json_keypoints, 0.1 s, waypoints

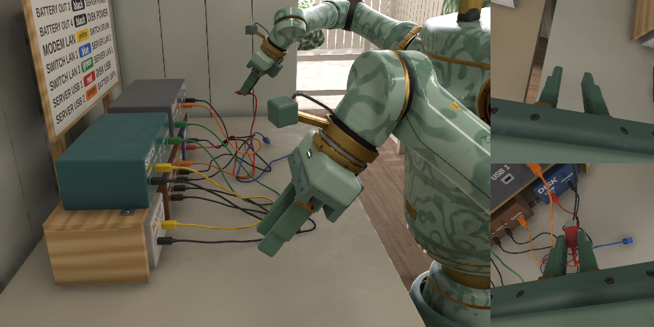R 502 -365 1030, 53 -22 -82, -39 -92 0, 16. L 481 402 1042, 58 0 -81, 1 -100 0, 29. Base. Camera 506 860 1324, 0 -92 -39, -100 1 -2
{"right": {"points": [438.3, -338.6, 1128.0, 509.1, -348.9, 1030.0, 495.1, -381.9, 1029.9]}, "left": {"points": [410.7, 401.8, 1139.1, 480.9, 377.5, 1041.9, 480.7, 426.3, 1041.7]}, "base": [0.0, 0.0, 0.000]}

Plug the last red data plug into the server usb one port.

{"right": {"points": [497.9, -325.1, 1119.0, 567.2, -318.9, 1020.7, 565.6, -339.1, 1020.4]}, "left": {"points": [410.7, 401.1, 1139.2, 481.2, 377.2, 1042.0, 480.6, 425.9, 1041.8]}, "base": [0.0, -0.6, 0.000]}
